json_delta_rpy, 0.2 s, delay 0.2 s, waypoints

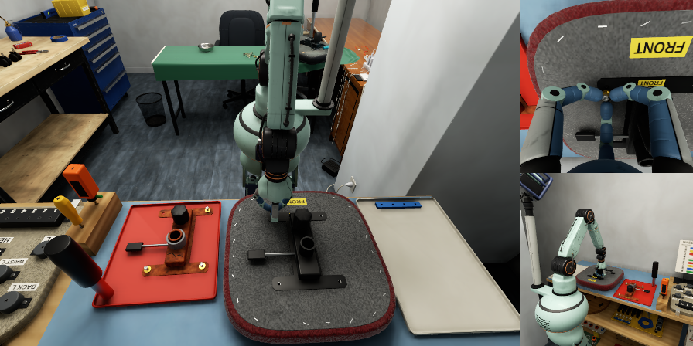R 412 -25 99, 0 -1 -100, 51 86 0, 13, tips 0 -15 133, 13 7 132, -12 7 132. Base. Camera 866 -80 679, -73 2 -68, 2 100 1

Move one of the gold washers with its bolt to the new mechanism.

{"arm": {"position": {"x": -4.0, "y": 0.1, "z": -6.0}, "rotation": {"roll": -0.2, "pitch": 0.0, "yaw": -0.1}, "grip": 0.00, "thumb": {"thumb_x": 0.0, "thumb_y": 4.0, "thumb_z": -2.4}, "index": {"index_x": -6.2, "index_y": -4.7, "index_z": -4.2}, "middle": {"middle_x": 6.5, "middle_y": -3.2, "middle_z": -4.1}}, "base": {"forward": 0.1, "left": 0.5, "turn_left": 0.0}}
